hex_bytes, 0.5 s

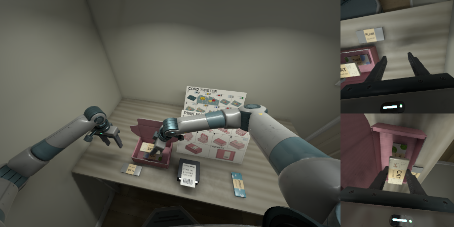R -99 688 354, -40 91 8, -20 0 -98, 57. L -334 675 370, 0 100 0, -98 0 20, 70. Base. Camera 805, 0 73 68, 100 0 0

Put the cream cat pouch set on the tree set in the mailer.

969812AFC8118087F893580080080080080080073F800800800
